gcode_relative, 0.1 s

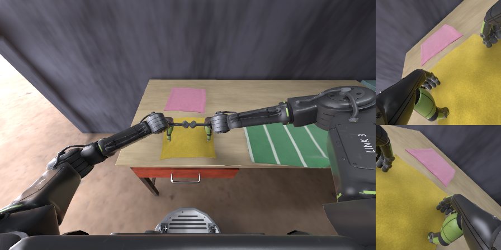R 513 -106 826, 0 0 -100, 100 1 0, 60, tips 15 9 124, 21 84 126, 4 85 125, -12 85 122, -28 87 110. L 510 93 829, 0 0 -100, -100 1 0, 60, tips 15 -9 124, 21 -84 126, 4 -84 125, -12 -85 121, -27 -87 109. Base. Head 0 49. Camera 102 0 1363, 66 0 -75, 0 -100 0

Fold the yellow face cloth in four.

T1 G91 G1 X0.0 Y0.0 Z0.0 A0.0 B0.0 C0.0 S60.7
T2 G91 G1 X0.0 Y0.0 Z0.0 A0.0 B0.0 C0.0 S60.3
